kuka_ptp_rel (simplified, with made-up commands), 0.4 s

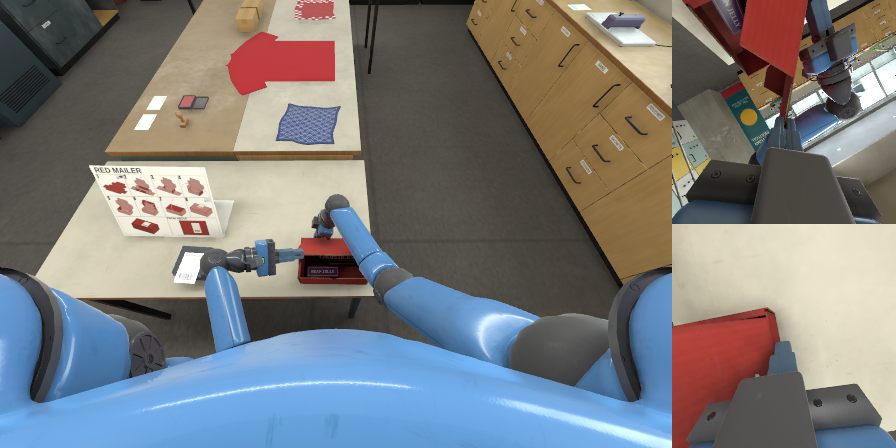R joints -25 25 59 18 -75 -67, 530 71 873, 1 34 -94, 100 -2 0, 0. L joints 22 -15 112 72 -98 53, 382 111 1043, 25 -91 -33, 77 -1 63, 3. Torso joints 810. Base. Head 0 60. Camera 97 0 1719, 50 0 -87, 0 -100 0

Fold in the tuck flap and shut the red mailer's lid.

L: PTP_REL {A1 0.22, A2 -0.38, A3 -0.52, A4 0.73, A5 0.54, A6 -2.05}
L: GRIP(0.3)
